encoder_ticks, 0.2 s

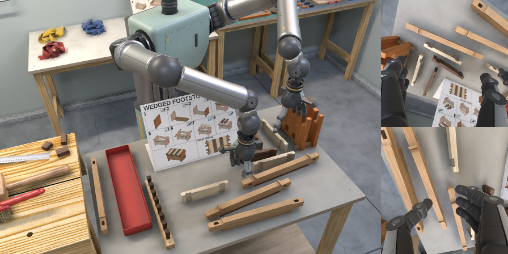R joints 109 16 -128 86 -59 25 8, 570 -112 1022, -7 2 -100, -88 47 7, 41, tips 0 -31 145, 23 28 146, 0 28 146, -23 28 146. L joints 122 16 -128 87 -63 32 -111, 592 122 1132, 0 0 -100, 0 -100 0, 126, tips 0 76 145, 23 -74 147, 0 -74 147, -23 -74 147. Torso joints 845. Base. Camera 1126 -832 1995, -58 49 -65, 67 74 -3
3292,2225,595,3028,1374,2330,2136,41,0,-31,145,23,28,146,0,28,146,-23,28,146,3438,2225,589,3039,1332,2413,783,126,0,76,145,23,-74,147,0,-74,147,-23,-74,147,845,0,0,2048

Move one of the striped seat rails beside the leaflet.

3233,2194,606,2936,1364,2309,2027,43,0,-32,145,23,30,147,0,30,147,-23,30,147,3437,2225,589,3040,1333,2411,783,126,0,76,145,23,-74,147,0,-74,147,-23,-74,147,846,0,0,2048
